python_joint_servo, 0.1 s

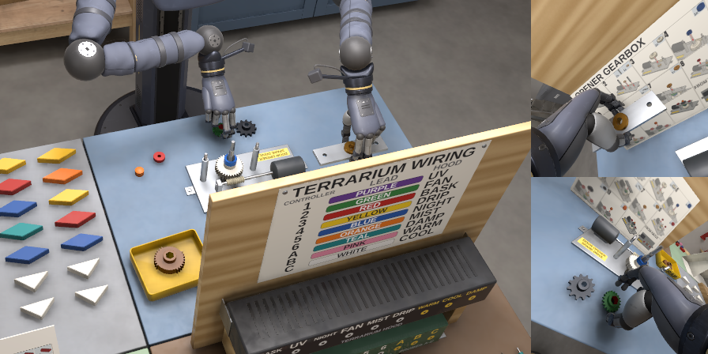R joints 79 32 -96 125 37 -92 99, 460 -68 43, 2 0 -100, 100 -7 2, 55, tips 15 12 125, 24 82 126, 6 82 125, -10 40 66, -22 39 59. L joints 94 12 -76 45 63 -70 30, 768 102 222, 2 0 -100, -100 7 -2, 39, tips 16 -19 124, 24 -72 126, 7 -73 125, -10 -43 56, -22 -42 51. Torso joints 622. Camera 1674 -745 1571, -52 36 -78, 43 89 13
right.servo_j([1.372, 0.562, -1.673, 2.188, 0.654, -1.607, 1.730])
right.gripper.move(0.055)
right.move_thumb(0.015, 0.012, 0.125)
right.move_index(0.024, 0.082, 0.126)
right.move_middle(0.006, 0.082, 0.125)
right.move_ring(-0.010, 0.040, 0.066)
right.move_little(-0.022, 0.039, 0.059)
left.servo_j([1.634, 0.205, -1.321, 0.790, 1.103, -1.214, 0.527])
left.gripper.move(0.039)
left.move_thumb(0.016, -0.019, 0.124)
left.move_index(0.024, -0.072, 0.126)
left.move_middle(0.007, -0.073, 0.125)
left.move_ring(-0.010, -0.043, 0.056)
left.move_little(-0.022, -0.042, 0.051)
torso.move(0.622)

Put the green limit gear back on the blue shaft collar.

right.servo_j([1.352, 0.556, -1.711, 2.175, 0.609, -1.585, 1.750])
right.move_thumb(0.015, 0.011, 0.125)
right.move_middle(0.006, 0.081, 0.125)
right.move_little(-0.021, 0.039, 0.058)
left.servo_j([1.632, 0.208, -1.322, 0.796, 1.101, -1.214, 0.530])
left.gripper.move(0.024)
left.move_thumb(0.018, -0.039, 0.120)
left.move_index(0.023, -0.062, 0.123)
left.move_middle(0.007, -0.065, 0.123)
torso.move(0.623)
